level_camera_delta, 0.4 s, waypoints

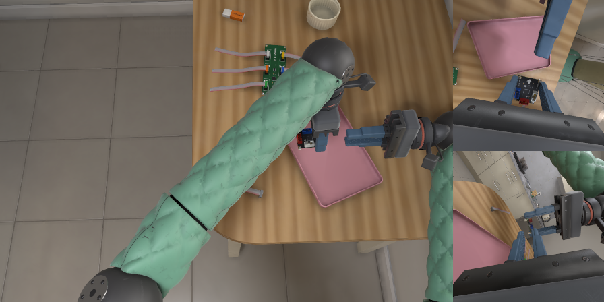R 263 767 334, -99 12 -1, -12 -97 21, 16. L 193 770 339, 12 97 -21, 3 -22 -98, 44. Camera 928, 0 93 37, 100 0 0

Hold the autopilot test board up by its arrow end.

R500500500 L503497498500504499490
